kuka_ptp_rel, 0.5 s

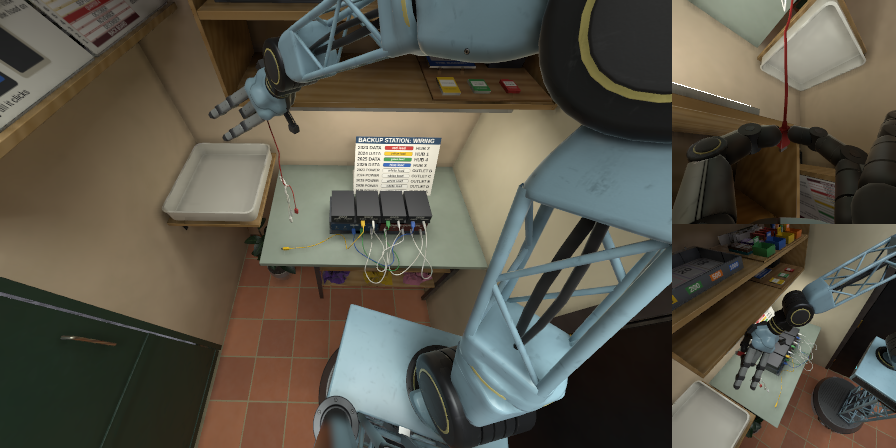R joints -28 15 24 104 -2 15 -96, 567 607 615, 42 61 -67, -83 56 0, 6, tips 0 -15 156, 30 126 156, 0 14 161, -30 126 155. Torso joints 701. Base. Camera 8 224 999, 53 16 -83, 28 -96 0

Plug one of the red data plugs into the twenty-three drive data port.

GRIP(0.0)
